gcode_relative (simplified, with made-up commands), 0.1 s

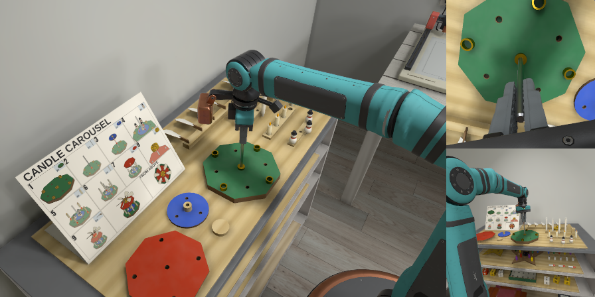R 620 -156 162, -1 0 -100, -42 91 0, 9. Base. Camera 323 521 834, 34 -63 -70, -88 -48 0

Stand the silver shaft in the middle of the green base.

G91 G1 X0.4 Y0.5 Z-0.5 A-0.4 B-0.2 C0.0 S48.6
